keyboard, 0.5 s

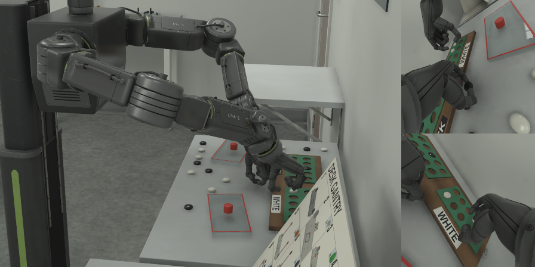R 213 623 1338, 1 100 0, 97 -1 25, 17, tips 14 19 90, 14 60 92, 5 37 62, -8 34 54, -18 33 48. L 154 659 1465, 0 100 0, -54 0 84, 8, tips 15 -24 90, 15 -53 91, 5 -37 57, -8 -34 51, -18 -33 46. Base. Camera 1456, 0 33 94, 100 -1 0

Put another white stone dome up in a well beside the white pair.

R> a94 w61 q19 x1 little 1 0 1 L> d89 r25 w42 q15 x2 thumb 0 1 0 middle 0 0 -1 ring 0 0 -1 little 0 -1 -1
